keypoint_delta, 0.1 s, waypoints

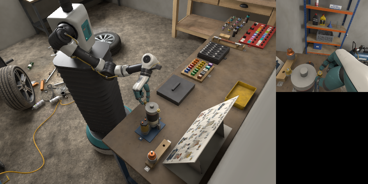R -37 771 642, 19 86 -48, -82 -12 -56, 9, tips 15 29 125, 15 64 126, 6 44 74, -10 40 66, -21 40 59. Base. Camera 970, -7 73 68, 100 10 0

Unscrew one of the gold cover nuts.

R499499499495500498508502506t500505500i501494500m500500499l500500500 B500500500
